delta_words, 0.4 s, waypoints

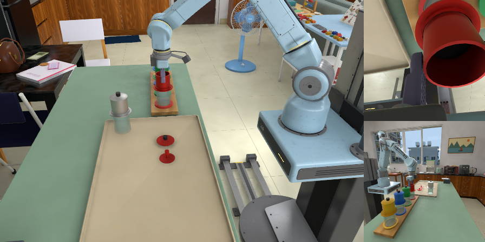R -74 461 1025, 0 100 0, -9 0 100, 57. Base. Camera 1428, 0 54 84, 100 0 0

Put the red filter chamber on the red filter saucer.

R down 1 tipaway 0 open 15 B500500500
